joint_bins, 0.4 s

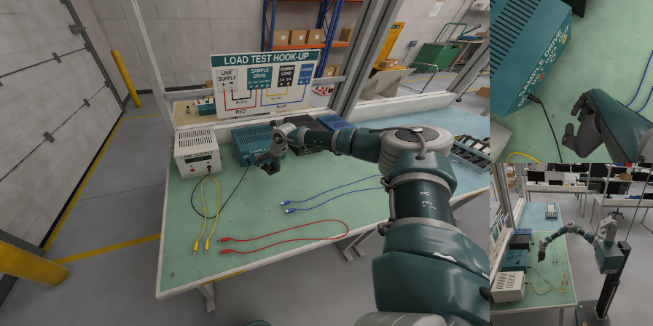R joints 97 51 -115 82 -81 57 -56, 629 -230 92, 21 71 -67, 5 -70 -71, 8, tips 18 31 106, 18 63 108, 7 44 74, -10 40 66, -21 40 58. Torso joints 729. Base. Head -16 42. Camera 135 -27 607, 71 -20 -67, -27 -96 0

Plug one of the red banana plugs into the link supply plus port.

128 129 128 128 128 128 127 20 128 128 128 128 128 128 128 128 128 128 128 128 129 127 128 128 124 117 137 128 128
